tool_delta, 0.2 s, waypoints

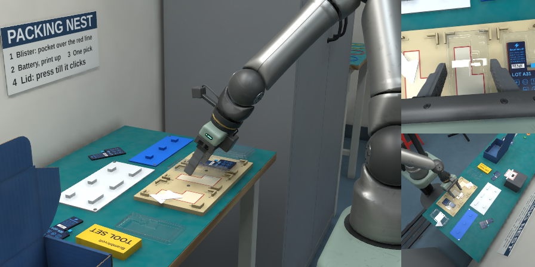R -3 480 1130, -46 86 21, 43 1 90, 65. Camera 527, 0 34 94, 100 -1 0

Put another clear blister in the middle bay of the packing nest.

R499501503500500500498
